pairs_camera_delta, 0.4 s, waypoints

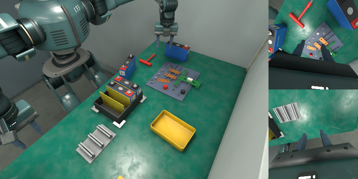R -317 149 471, 4 68 73, -59 61 -53, 46. L 162 -239 842, 3 68 73, 99 6 -9, 56. Base. Camera 1425, -4 -68 -73

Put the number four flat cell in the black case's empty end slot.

R: position x=+0 y=+0 z=+0 | L: position x=+45 y=-34 z=+33 rotation rx=-0.8 ry=-23.9 rz=-26.6
